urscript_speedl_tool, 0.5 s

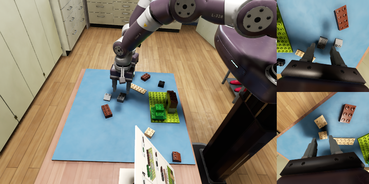R -20 553 726, -1 100 0, 93 1 -36, 41. L -42 540 580, -4 100 2, -99 -4 13, 52. Base. Camera 1495, 5 69 72, 100 -7 0

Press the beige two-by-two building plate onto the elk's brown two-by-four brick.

speedl(in_tool([-0.001, -0.001, 0.000, 0.00, 0.00, 0.00]), a=5) # right
rq_move(145) # right
speedl(in_tool([0.001, -0.001, 0.014, 0.09, 0.03, 0.25]), a=5) # left
rq_move(115) # left
set_base([0.000, 0.000, 0.000])
